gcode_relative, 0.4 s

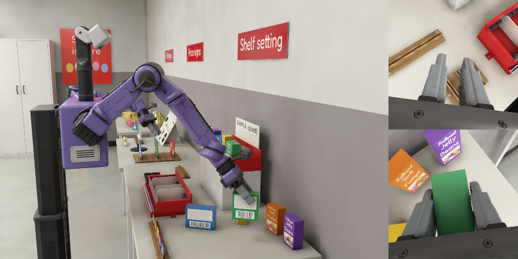R 607 -440 170, 57 -28 -77, -43 -90 1, 44. L 402 432 249, 49 -50 -71, -71 -70 0, 20. Base. Camera 132 -1560 628, 23 96 -18, 97 -24 0

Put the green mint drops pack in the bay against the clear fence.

T1 G91 G1 X-31.1 Y52.8 Z4.8 A0.0 B-0.1 C15.9 S37.9
T2 G91 G1 X-0.3 Y0.1 Z-0.2
